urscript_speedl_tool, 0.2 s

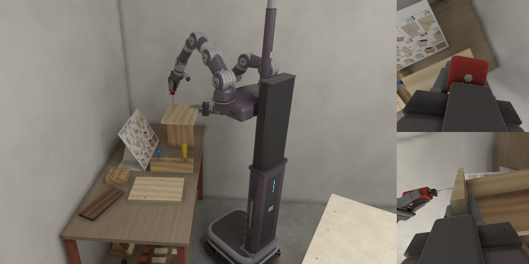R -44 877 2109, -99 0 13, 0 100 1, 22. L -176 710 2097, -30 90 32, 67 -4 74, 46. Base. Camera 1908, 0 45 89, 100 0 0

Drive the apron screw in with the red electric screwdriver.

speedl(in_tool([0.001, -0.001, -0.001, 0.00, 0.00, 0.00]), a=5) # right
rq_move(223) # right
speedl(in_tool([0.000, 0.000, 0.000, 0.00, 0.00, 0.00]), a=5) # left
rq_move(158) # left
set_base([0.000, 0.000, 0.00])
